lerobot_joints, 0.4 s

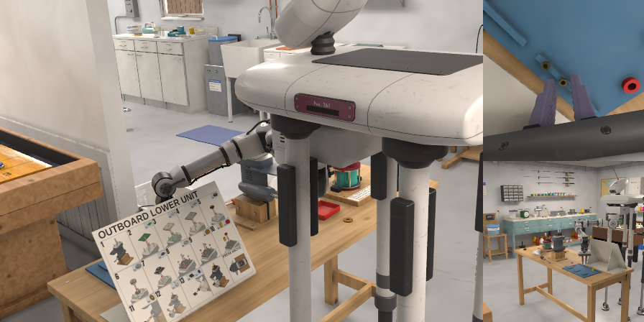R joints 38 92 -107 105 -93 72 4, 713 108 45, 1 1 -100, 89 -45 0, 19. Torso joints 656. Base. Camera -610 892 858, 73 -60 -33, -65 -75 -7
{"j1.pos": 38.0, "j2.pos": 91.6, "j3.pos": -107.2, "j4.pos": 104.6, "j5.pos": -93.0, "j6.pos": 72.5, "j7.pos": 3.6, "grip.pos": 18, "t1.pos": 655.7, "forward.pos": 0.0, "left.pos": 0.0, "turn_left.pos": 0.0}

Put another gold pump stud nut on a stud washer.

{"j1.pos": 37.5, "j2.pos": 90.6, "j3.pos": -108.4, "j4.pos": 104.2, "j5.pos": -94.2, "j6.pos": 71.6, "j7.pos": 4.5, "grip.pos": 18, "t1.pos": 655.7, "forward.pos": 0.0, "left.pos": 0.0, "turn_left.pos": 0.0}
